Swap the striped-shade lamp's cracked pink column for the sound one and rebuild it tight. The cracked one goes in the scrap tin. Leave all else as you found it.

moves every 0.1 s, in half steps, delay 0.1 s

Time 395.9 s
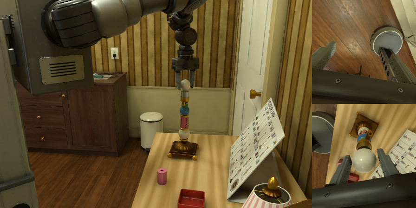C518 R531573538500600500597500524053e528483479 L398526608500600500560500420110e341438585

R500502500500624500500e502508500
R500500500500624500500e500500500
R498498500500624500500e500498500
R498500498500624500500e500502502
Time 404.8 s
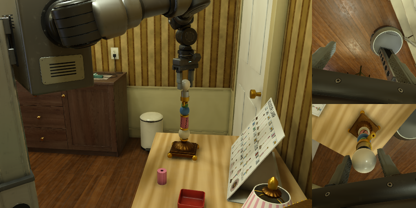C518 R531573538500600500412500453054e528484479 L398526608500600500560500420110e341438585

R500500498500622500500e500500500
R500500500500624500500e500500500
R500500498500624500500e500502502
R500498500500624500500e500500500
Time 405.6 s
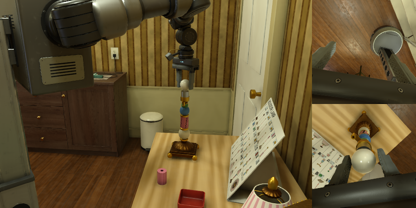C518 R531573538500600500429500571054e529485479 L398526608500600500560500420110e341438585

R500500500500500500487
hold
hold
hold
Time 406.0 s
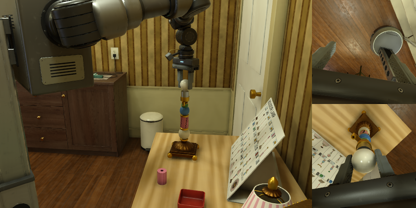C518 R531573538500600500430500571044e529485479 L398526608500600500560500420110e341438585

R498500500500474500500
R498500500500430500497e494480501
R498500500500394500497
R498500500500380500500
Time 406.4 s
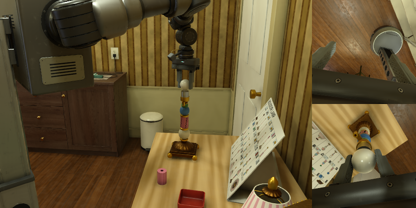C518 R531573538500600500408500540043e528482479 L398526608500600500560500420110e341438585

R500500500500376500500e485468506
R500500500500374500500
R500500500500376500500
R500500500500376500500e492484503
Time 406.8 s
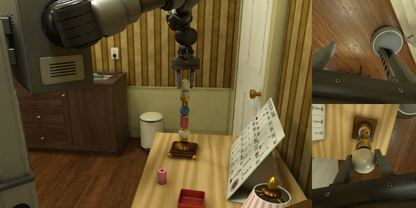C518 R531573538500600500409500459043e525477480 L398526608500600500560500420110e341438585

R500500500500374500500e496494503
R500500500500374500500
R500500500500376500500e498498502
R500500500500378500500e502504500
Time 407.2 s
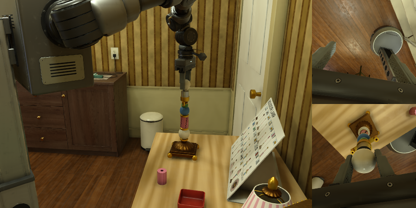C518 R531573538500600500469500405043e524475481 L398526608500600500560500420110e341438585

R500500500500376500500e504506497
R500500500500374500500e500500500
R500500500500376500500e500500500
R500500500500376500500e500500500
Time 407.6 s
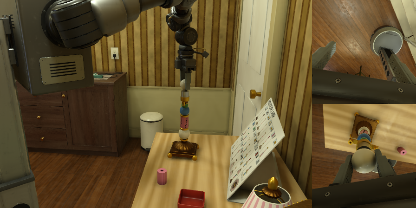C518 R531573538500600500540500409043e524476481 L398526608500600500560500420110e341438585

R500500500500376500500e498496500
R500500500500376500500e498498500
R500500500500376500500e500500500
R500500500500374500500e502502498
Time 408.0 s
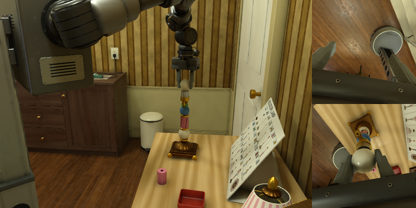C518 R531573537500600500597500478043e524475481 L398526608500600500560500420110e341438585

R500500500500374500500e502502500
R500500500500376500500e502502498
R500500500500376500500e502502498
R500502500500376500500
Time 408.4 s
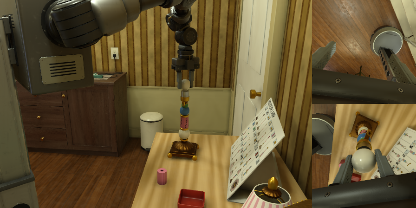C518 R531573537500600500587500549043e524475481 L398526608500600500560500420110e341438585

R500502500500376500500e498498502
R498502500500376500500
R498502500500374502500
R498502500500374502500
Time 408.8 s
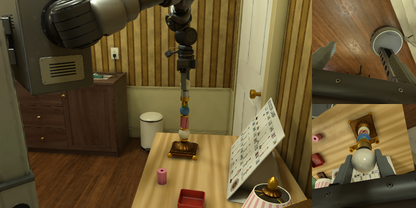C518 R531573538500600500513500599043e523473481 L398526608500600500560500420110e341438585

R500502500500400500500
R500502500500446500500
R500502500500482500500
hold
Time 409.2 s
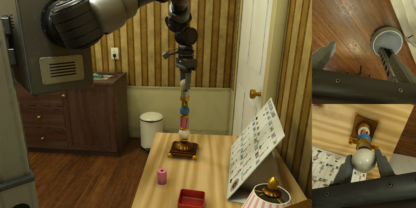C518 R531573538500600500468500595043e521471482 L398526608500600500560500420110e341438585

hold
R500502500500502500510
hold
hold
hold
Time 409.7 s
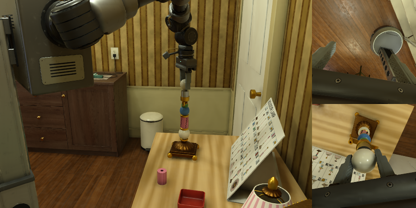C518 R531573538500600500467500595053e521471482 L398526608500600500560500420110e341438585

R500498500500508500500
R500498498500542500500
R500500498500580500500
R500500500500606500500
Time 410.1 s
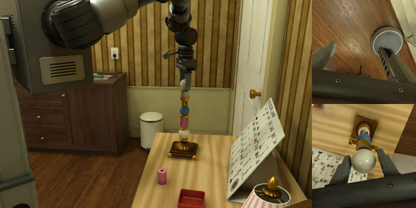C518 R531573538500600500483500599053e522472482 L398526608500600500560500420110e341438585

R500500500500612500500
R500500500500612500500
R500500500500612500500
R500500500500612500500
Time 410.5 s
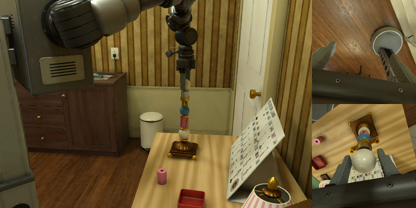C518 R531573538500600500547500588053e525476481 L398526608500600500560500420110e341438585

R500500500500612498500
R500500498500612500500
R500500500500610500500
R500500500500612500500
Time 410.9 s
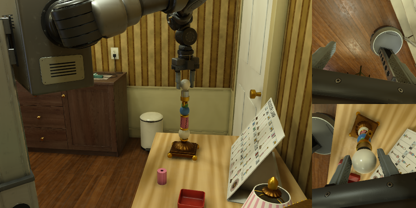C518 R531573538500600500597500523053e528482479 L398526608500600500560500420110e341438585

R498502500500612500500e502508500
R500500498500612500500
R500500498500604500500e498498504
R500500500500570500500
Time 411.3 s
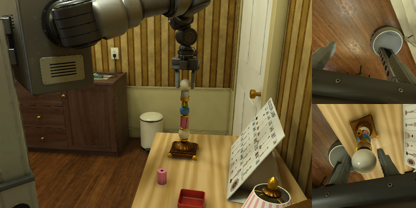C518 R531573538500600500587500451053e529484479 L398526608500600500560500420110e341438585

hold
R500498500500506500500
R500500500500500500488
hold
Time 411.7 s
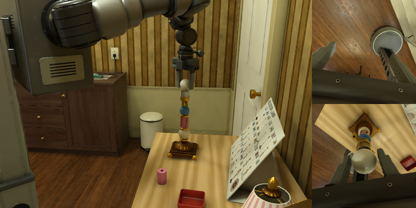C518 R531573538500600500574500433053e528484479 L398526608500600500560500420110e341438585

hold
R498500500500500500496
R498500500500492500500
R498500500500458500500
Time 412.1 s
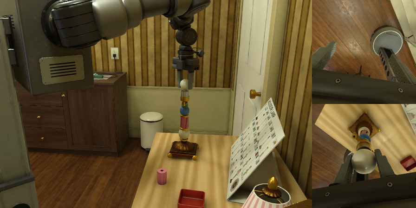C518 R531573538500600500574500433043e528484479 L398526608500600500560500420110e341438585

R498500500500420500500
R500500500500396500500
R500500500500390500500
R500500500500388500500
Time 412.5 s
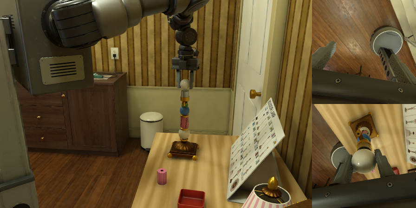C518 R531573538500600500598500480043e527480480 L398526608500600500560500420110e341438585

R500500500500388500500
R500500500500388500500
R500500498500388500500
R500500500500390500500e496492501
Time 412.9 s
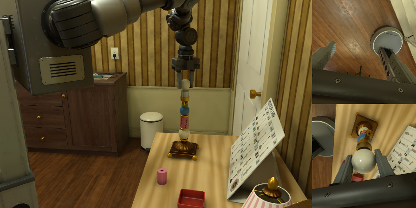C518 R531573538500600500586500552043e524476481 L398526608500600500560500420110e341438585

R500500500500388500500
R500500500500388500500
R500500500500388500500
R500500500500390500500
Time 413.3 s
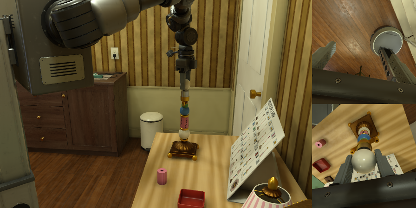C518 R531573538500600500527500596043e523473482 L398526608500600500560500420110e341438585

R500500500500396500500
R500498500500430500500
R500496500
hold
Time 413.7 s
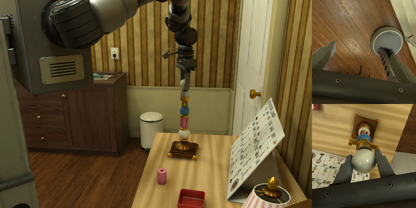C518 R531573538500600500470500595043e520470483 L398526608500600500560500420110e341438585

hold
hold
R500486500
R502472498500502500500
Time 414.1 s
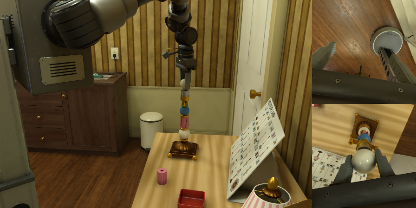C518 R531572538500600500470500595043e520470483 L398526608500600500560500420110e341438585

R509458495500512500500
R520458488500526500500
R541474479500542500500
R563500466500554500500
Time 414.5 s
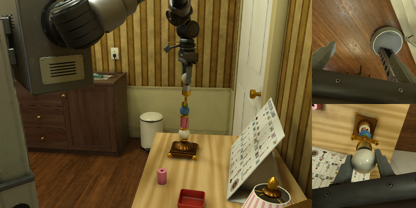C518 R533565536500600500480500598043e520466481 L398526608500600500560500420110e341438585

R576536457500568500500
R581564452500576500500e561572461
R575584451500582498500e563594462
R564596454500584498500e560610459
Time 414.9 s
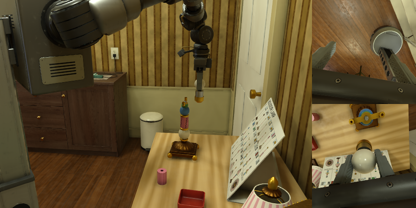C518 R549575527500600500533500595043e531477472 L398526608500600500560500420110e341438585

R551606460500584498500
R541610465502584500500
R530614472502584500500
R523620475502584500500
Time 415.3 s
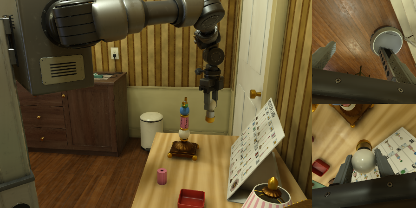C518 R558596520500600501579500561043e538498468 L398526608500600500560500420110e341438585

R517622480500584500500
R514622484500584498500
R507618489500582498500
R503610494502574498500
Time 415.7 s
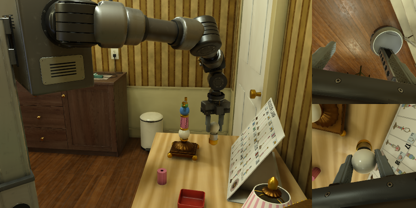C518 R561617516500600500599500516043e537514468 L398526608500600500560500420110e341438585

R500588498502558500500
R500564500500540500500
R500536502
R500520502500506498500
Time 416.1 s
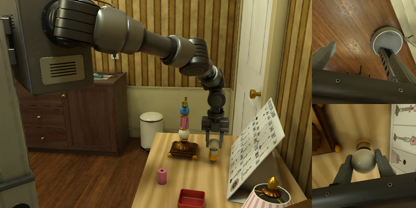C518 R561634516500600500598500479043e529532473 L398526608500600500560500420110e341438585

hold
R500502500
hold
hold
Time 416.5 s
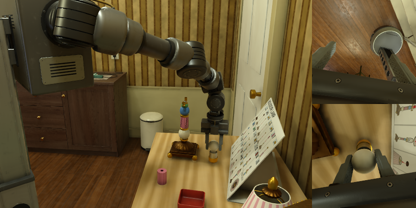C518 R561635516501600501598499479043e529533473 L398526608500600500560500420110e341438585

hold
R500500500500500500518
hold
hold
hold
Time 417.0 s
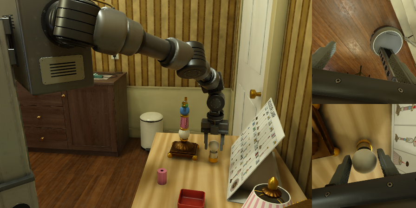C518 R561636516501600501598499479061e529533473 L398526608500600500560500420110e341438585

R500492500
R500480500
R500456500500500500503
R498430500
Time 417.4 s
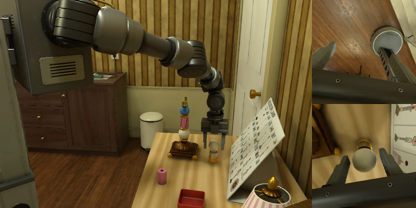C518 R561633516501600501598499479061e531530471 L398526608500600500560500420110e341438585

R498404502
R494388503
R487382508500500502500
R478382513
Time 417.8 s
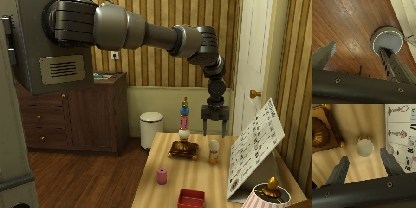C518 R560614516501600501598499479064e538515465 L398526608500600500560500420110e341438585

R469384522
R460386527e501414506
R449396536e489416521
R438406543e478416533 Le500500500
